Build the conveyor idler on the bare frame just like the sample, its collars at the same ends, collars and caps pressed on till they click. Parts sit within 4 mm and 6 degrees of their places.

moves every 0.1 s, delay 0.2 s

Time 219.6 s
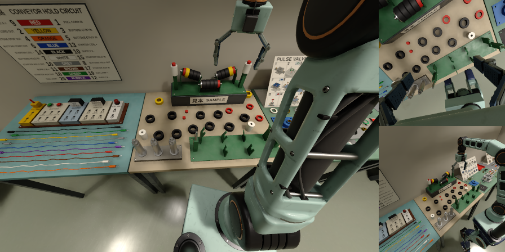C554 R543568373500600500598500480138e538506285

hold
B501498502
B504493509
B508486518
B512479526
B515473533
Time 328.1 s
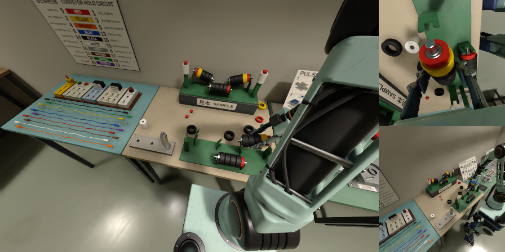C554 R575631326467594507479501402058e543506284

hold
R500498500501500501500
hold
hold
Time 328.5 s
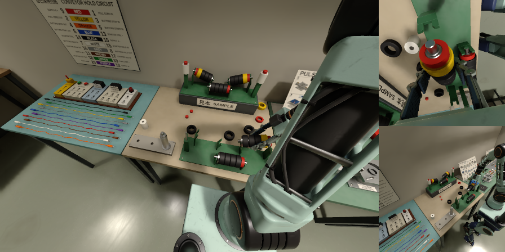C554 R575631326467594507479500402058e543506285

hold
R504507499
R508516499
R509519499500500499500
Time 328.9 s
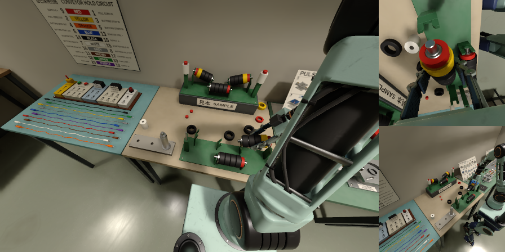C554 R575631326467594507479500402058e544506285

R508516499
R505512498
R505509499
R504508498
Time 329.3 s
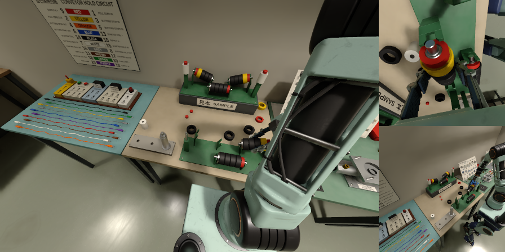C554 R578639326467594507480500402058e547510293

R504508499
R502504499
hold
hold
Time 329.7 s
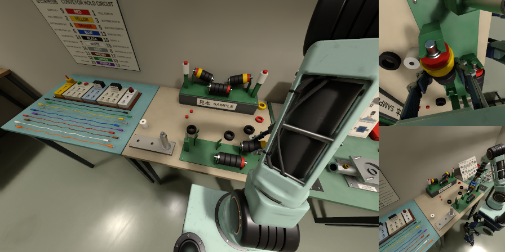C554 R580644325467594507480500402058e549512297

hold
R501501500499500500518
hold
R500500500500500500500
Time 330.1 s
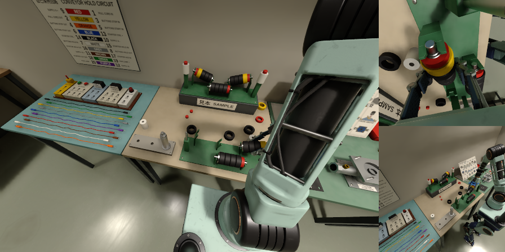C554 R580644325467594507480501402058e549512297

hold
hold
hold
R502493499
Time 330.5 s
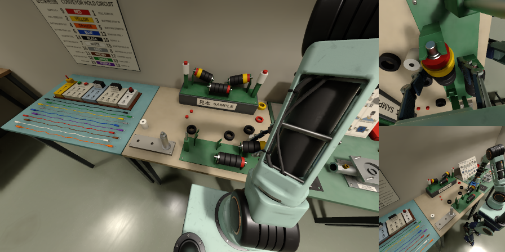C554 R580644325467594507480500402076e549513298

R506481499
R512468499500497499500
R516457499500493499500
R519453504499490499500
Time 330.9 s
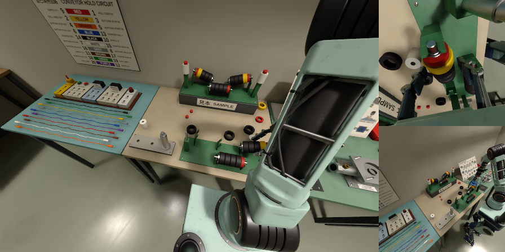C554 R581640325467594507479500402076e548511295

R521455511499489498500
R520469522499490498500
R516489533500490499500
R511510540500489499497
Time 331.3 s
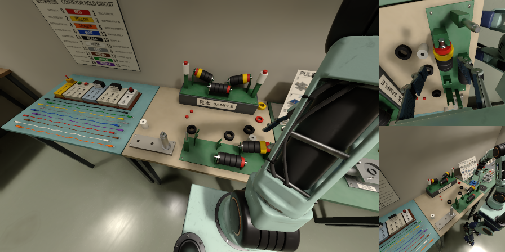C554 R589621327469595503493500400076e547507287

R506526542500489498500e505525542
R502535540500489498500
R498540538501489498500
R497543535502489497500
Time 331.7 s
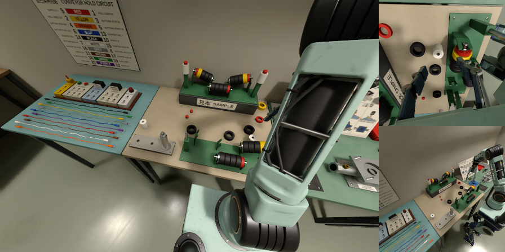C554 R595623343471596497509499400073e550515302

R496544532502489497500
R496541528501491498500
R497533520501494499500
R498521511502497499500
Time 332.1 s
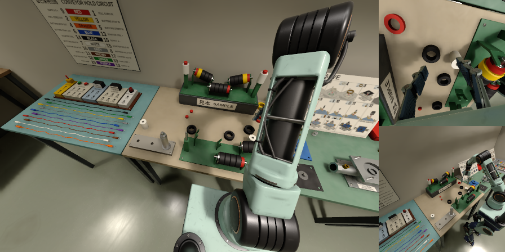C554 R593641358475597493525499403073e552528316

R498510504
hold
R500500500500500500500
hold
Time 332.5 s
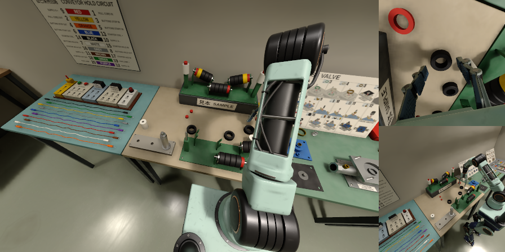C554 R592651364477597492531500405073e553534322

hold
R498510500
R496520500
R495521500
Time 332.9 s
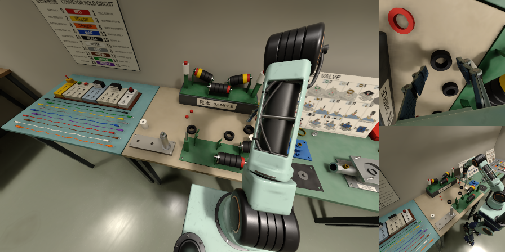C554 R592651364477597492531500405073e553534322

R496515499
R498508499
hold
hold
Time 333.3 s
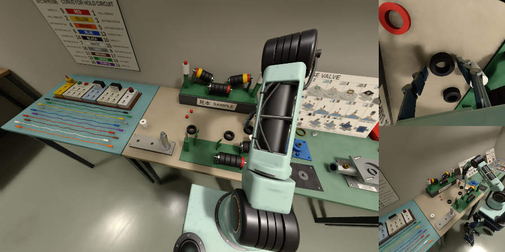C554 R590658364477597492531500405073e553537324

R500500500500500500460
R500500500500500500460
R500500500500500500460
R500500500500500500460
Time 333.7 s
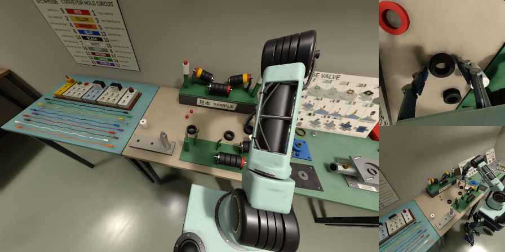C554 R590659364477597492531500405070e553538324

R499500500500500500490
R500500500500500500490
R500498500500500500490
R498488500e494494497
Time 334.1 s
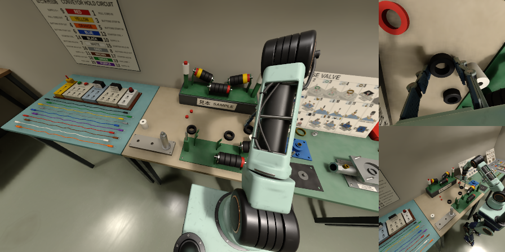C554 R590659364477597492531500405059e553538324

R494477500500499500500e489487492
R479470499500496500500e481480487
R464468498500493500500
R455472497500492500500
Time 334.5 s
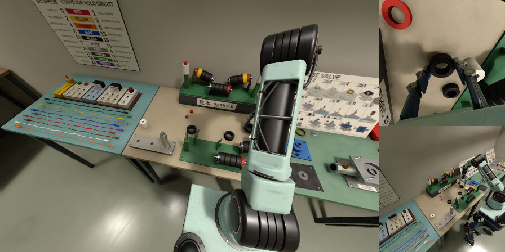C554 R588652364477597492532500405058e551535323

R451476496499492500500
R449479496499492500500
R449481496499492501500
R448482495499492501500
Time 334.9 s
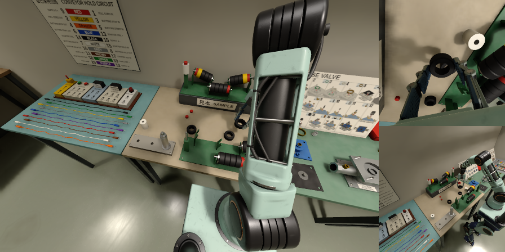C554 R568641362479597490543500410058e539524314

R448483494500493501500
R447484494500493501500
R448485494499492501500
R449486494499492500500e482492483
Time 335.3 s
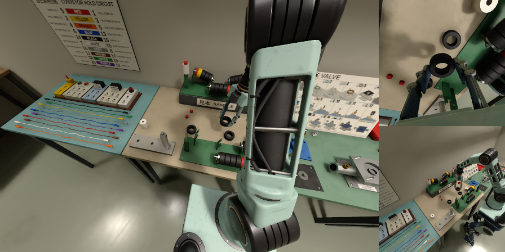C554 R545633360480597488553500415058e530516303

R449486494500492500500e483493483
R448486493500492501500e486494483
R448487493500493501500
R448487492500493501500
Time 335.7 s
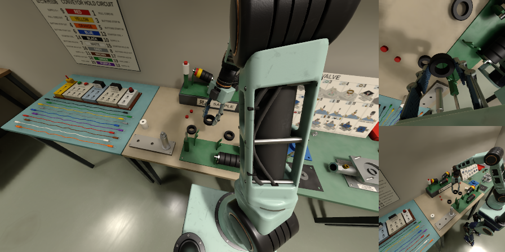C554 R522626357482597485564500423058e523512295

R448487491500492500500
R448487489500492500500
R447488488500492501500
R448489485500492501500
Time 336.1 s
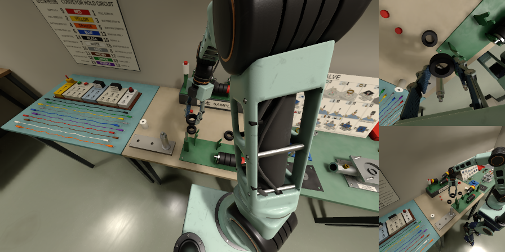C554 R499621352484597483572500431058e517510289

R453490483500493501500
R463493481500494500500
R475496482499496500500
R488498489
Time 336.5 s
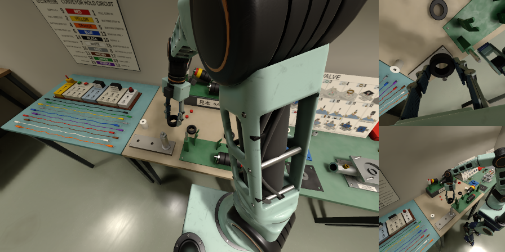C554 R478616345486597481580500439058e513509284

hold
R501500500500500501500
hold
hold
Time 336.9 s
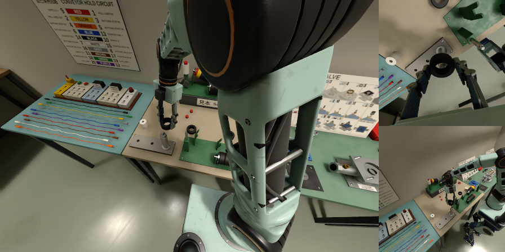C554 R473615341486597480581500441058e512509282

R494501493
R488504485
R486509482
R488514485
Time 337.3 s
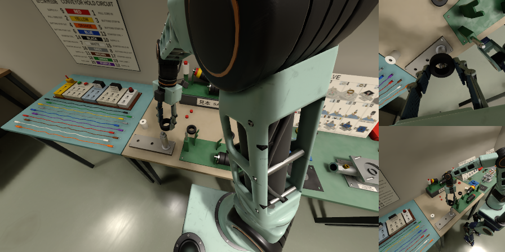C554 R471616339486597480581500441058e512508281

R493517491
R497517496
R500515499
R501514500
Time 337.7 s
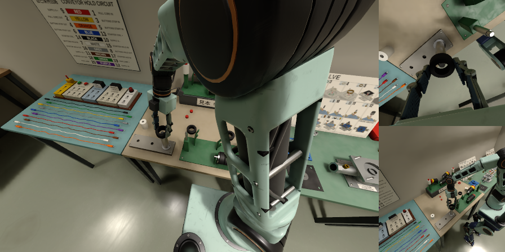C554 R467622334486597480581500441058e511508280

R500515500e492504504
R500519500
R500529500
R500538500
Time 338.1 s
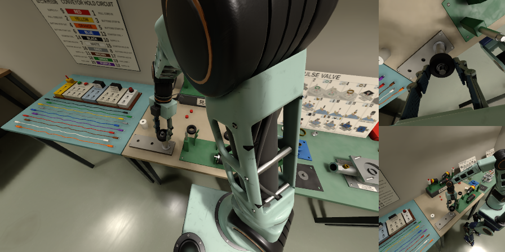C554 R467629333486597480581500441058e508510282

R500542500
R500539500
R500528500
R500517500
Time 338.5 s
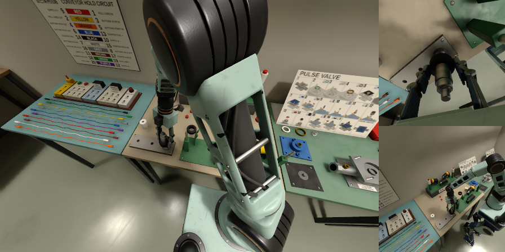C554 R467646333486597480581499442058e502515288

R500508500
hold
hold
R500501500500500500515
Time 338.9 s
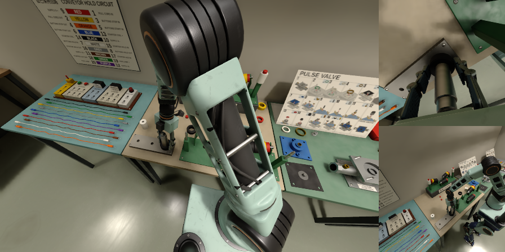C554 R467652334486597480581500441058e500519293

hold
hold
hold
hold
hold
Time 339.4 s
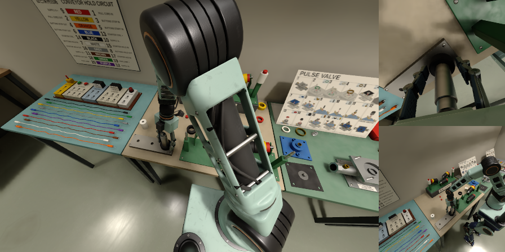C554 R467652333486597480581500441074e500519293

R500495501
R501488502
R505484509500498500500
R511484521501495499500
